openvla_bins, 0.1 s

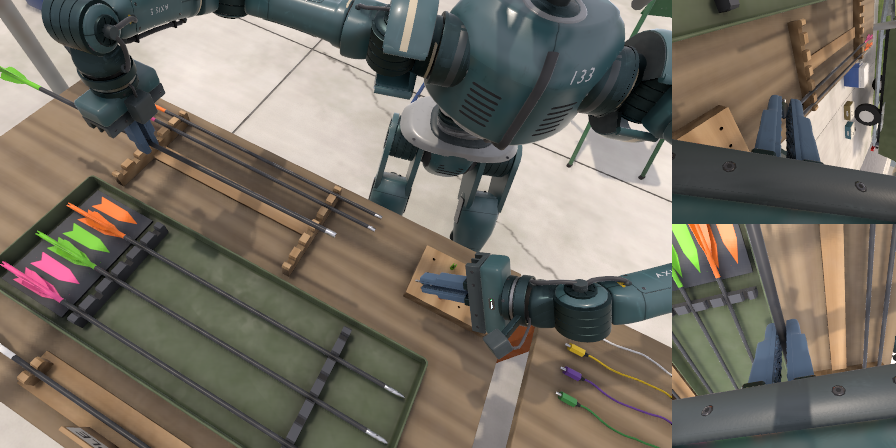R -318 -137 622, -8 49 87, 46 -75 47, 7. L 153 97 604, -75 -6 66, -21 -93 -31, 7. Base. Camera 1517, 9 -49 -87

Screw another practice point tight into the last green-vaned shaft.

128 128 128 128 128 128 0 118 123 121 157 118 126 0 128 128 128
